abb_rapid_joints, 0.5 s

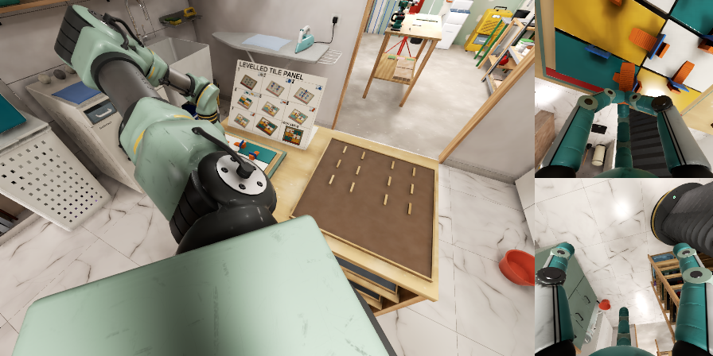R joints -9 101 12 115 -112 106 83, 344 -476 267, 0 0 -100, 0 100 0, 142, tips 0 -82 147, 71 41 147, -71 41 147. L joints 58 120 -105 95 -89 61 -45, 45 676 96, -6 -6 -100, 99 10 -7, 2, tips 0 7 145, 7 -2 144, -10 -7 146. Torso joints 492. Base. Head 71 50. Camera 47 73 643, 21 61 -76, 95 -33 0
T_ROB_R: MoveAbsJ [-8.7,101.2,11.6,114.5,-112.4,106.4,82.5], vmax, fine, tool0;
T_ROB_R: g_MoveTo 142.1;
T_ROB_R: Set_thumb [0.0,-81.8,146.7];
T_ROB_R: Set_index [70.7,40.8,146.7];
T_ROB_R: Set_middle [-70.7,40.8,146.7];
T_ROB_L: MoveAbsJ [58.0,120.1,-104.7,94.6,-88.6,61.1,-45.4], vmax, fine, tool0;
T_ROB_L: g_MoveTo 1.7;
T_ROB_L: Set_thumb [0.0,7.2,144.8];
T_ROB_L: Set_index [6.9,-1.8,144.0];
T_ROB_L: Set_middle [-10.1,-6.8,146.4];
Set_torso [492.0];
Set_base [0.0,0.0,0.0];
Set_head [71.0,49.8];

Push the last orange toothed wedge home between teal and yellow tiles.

T_ROB_R: MoveAbsJ [-9.0,101.4,11.8,114.4,-112.3,106.2,82.6], vmax, fine, tool0;
T_ROB_L: MoveAbsJ [61.4,120.9,-111.4,83.9,-82.1,62.6,-79.6], vmax, fine, tool0;
T_ROB_L: g_MoveTo 0.0;
T_ROB_L: Set_thumb [0.0,-0.8,140.8];
T_ROB_L: Set_index [-3.1,2.2,138.0];
T_ROB_L: Set_middle [2.9,4.2,137.3];
